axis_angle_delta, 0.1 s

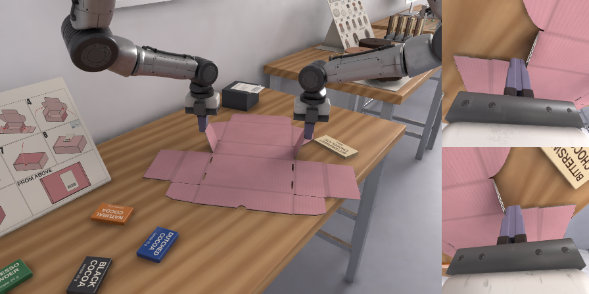R 158 -206 878, 0 0 -100, -47 -89 0, 0. L 304 72 877, 0 0 -100, -47 -89 0, 0. Base. Camera -633 305 1351, 83 -25 -49, -30 -95 -1

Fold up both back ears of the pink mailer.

right position: 1.3 2.4 0.2; rotation: 0.90 0.07 0.42 0.1
left position: -1.4 -2.4 0.3; rotation: -0.01 0.98 0.18 0.1; gripper: 0.1
base: 0.0 0.0 0.0
